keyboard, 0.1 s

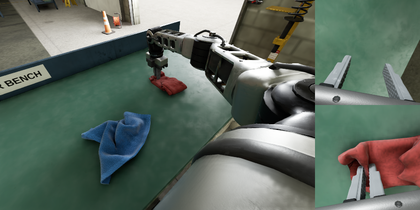R -1 420 624, 4 100 4, 65 1 -76, 8. L -426 225 -24, 0 100 0, 69 0 -72, 59. Base. Head -43 46. Camera 656, 0 72 70, 100 0 0

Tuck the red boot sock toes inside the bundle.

R> r2
